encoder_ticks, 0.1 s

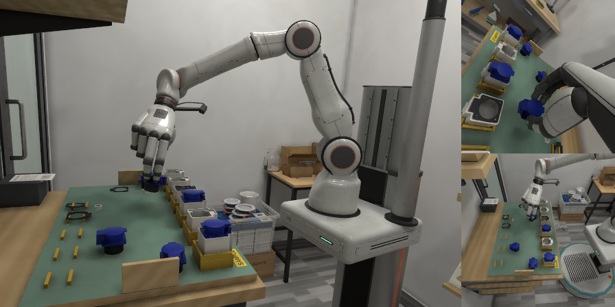R joints 35 17 98 22 81 -144, 581 -188 139, 18 -4 -98, 45 89 5, 37, tips 22 38 176, 34 98 178, 9 96 177, -14 61 80, -31 60 72. Torso joints 471. Base. Camera 829 684 380, -48 -85 -19, -87 48 5
2451,2246,3168,2296,2967,414,37,22,38,176,34,98,178,9,96,177,-14,61,80,-31,60,72,471,0,0,2048

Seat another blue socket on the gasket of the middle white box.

2505,2139,3299,2321,2971,326,22,24,59,171,33,87,176,9,87,174,-15,62,79,-31,60,72,471,0,0,2048
